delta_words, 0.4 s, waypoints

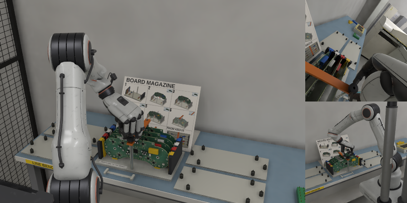R -97 754 1172, 1 100 0, 90 -1 -44, 11, tips 20 42 176, 22 89 177, 9 61 97, -14 57 87, -30 57 78. Base. Camera 920, -1 45 89, 100 1 0

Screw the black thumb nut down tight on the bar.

R cw 51 close 11t504509498i500494498m500501494r499501494l500502495 B500500500
